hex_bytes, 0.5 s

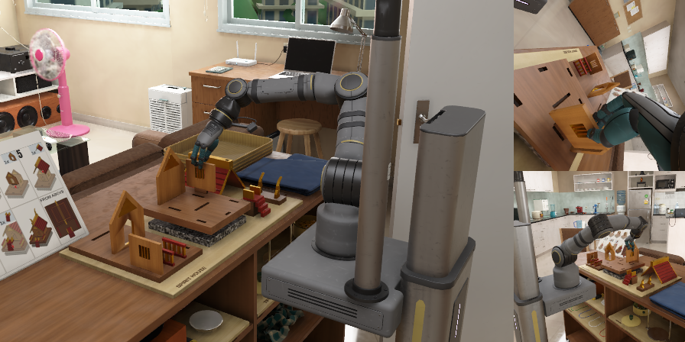R -151 558 1519, -31 94 14, -53 -5 -85, 4, tips 13 29 104, 20 45 106, 6 45 105. Base. Camera 728, 0 36 93, 100 0 0

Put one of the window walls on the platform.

7D281584F800800800FFF800800800800800800800800800800800800
